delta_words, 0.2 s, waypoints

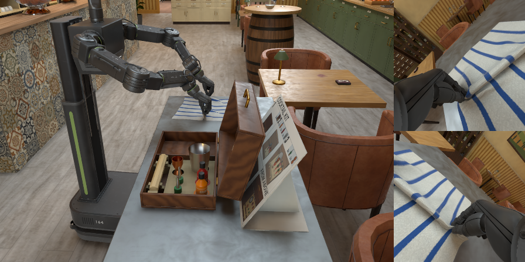R 32 663 1517, 0 100 0, 99 0 -11, 0, tips 13 34 106, 21 42 106, 5 42 106, -9 34 48, -18 34 44. L 55 662 1737, 0 100 0, -99 0 11, 0, tips 12 -39 105, 20 -39 105, 5 -38 104, -8 -34 48, -18 -33 44. Base. Camera 694, 0 45 89, 100 1 0

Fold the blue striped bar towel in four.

R up 14 near 2 tipright 1t506541475i492479489m498481487r500501499l500500500 L right 1 up 14 away 1 tipaway 0t506462477i493516491m498514490r499499499l500499500 B500500500
